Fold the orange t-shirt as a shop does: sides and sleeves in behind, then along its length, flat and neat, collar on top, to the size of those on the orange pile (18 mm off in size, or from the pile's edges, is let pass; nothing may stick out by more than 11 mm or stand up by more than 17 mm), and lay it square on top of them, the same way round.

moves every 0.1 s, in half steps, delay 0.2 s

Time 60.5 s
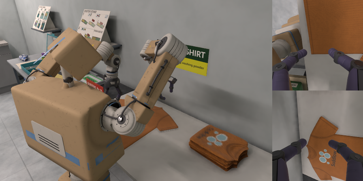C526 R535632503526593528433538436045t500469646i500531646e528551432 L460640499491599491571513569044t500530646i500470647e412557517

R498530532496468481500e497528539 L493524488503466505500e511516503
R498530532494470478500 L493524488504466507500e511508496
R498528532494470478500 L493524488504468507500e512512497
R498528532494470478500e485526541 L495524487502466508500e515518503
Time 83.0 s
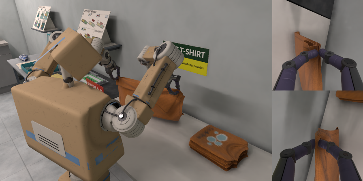C526 R550633513554578532455559433000t500492645i500507645e527560443 L461633572526580553545441567000t500510644i500494643e392561533

R473536462493500504500t500525485i500464475e506508503 L476536463493500504500
R476536463494500506500t500520489i500471482e507510505 L477536465493500504500
R478534466494500506500t500515493i500478489 L478534466493500504500
R481532467495500503500t500511495i500483492 L479532468493500504500
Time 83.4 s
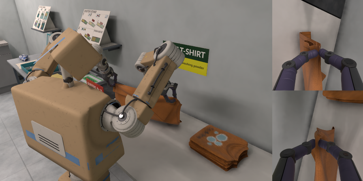C526 R545641505552580528454555430000t500492645i500507645e528560443 L456641564523584550546445570000t500510644i500494643e390563534

R483528471495500503500 L481528472495500503500
R483522475495500503500 L483522475497500502500
R488514484 L488512484
L494502494499500503500
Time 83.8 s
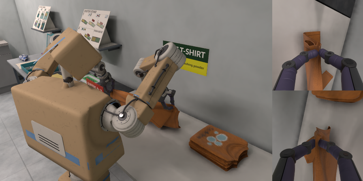C526 R541648499550583526452551428000t500491645i500508646e529561443 L452648558522586547548449572000t500510644i500494643e390565536

L498498497
hold
hold
hold
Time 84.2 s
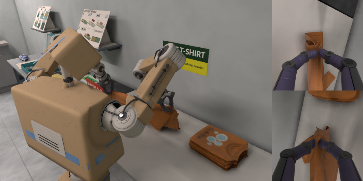C526 R540650498550583525452550428000t500491645i500508646e529562444 L451650557520586546548450572000t500510644i500494643e391565536

R499496498
R498496501 L500496500
hold
hold
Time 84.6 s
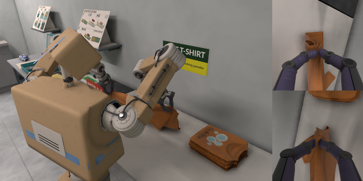C526 R540650498550583525452550428000t500491645i500508646e529562444 L451650557520586546548450572000t500510644i500494643e391565536

hold
hold
hold
hold
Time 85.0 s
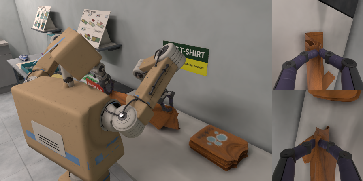C526 R540649498550583525452550428000t500491645i500508646e529562444 L451650557520586546548450572000t500510644i500494643e391565536

hold
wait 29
R493506488498500501500 L493506488498500501500
R487516478497500502500 L487516478497500502500
R481522472495500503500 L481524472495500503500e501504502
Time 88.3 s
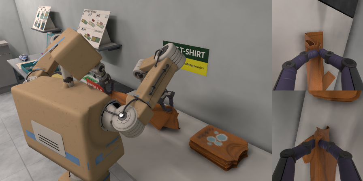C526 R540650498550583525452550428000t500491645i500508646e529562444 L451650557520586546548450572000t500510644i500494643e391565536

R480526470494500506500 L479526468493500504500
R478530466494500506500 L478528466493500504500
R476532463493500504500 L476530463493500504500
R475532461493500504500 L473532462493500504500
